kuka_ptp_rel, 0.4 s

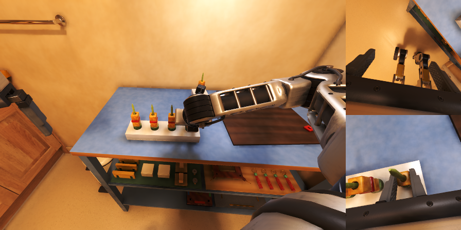R joints 80 60 -95 133 -140 93 104, 424 -264 891, 54 -30 -79, -49 -87 0, 25. L joints 110 45 -87 108 -71 101 -115, 397 169 1054, 0 0 -100, 0 -100 0, 110. Torso joints 370. Camera 116 -38 1251, 68 -34 -65, -44 -90 0

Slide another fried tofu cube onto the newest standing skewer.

R: PTP_REL {A1 -0.03, A2 -0.02, A3 -0.03, A4 0.03, A5 -0.10, A6 0.08, A7 0.06}
R: GRIP(41.1)
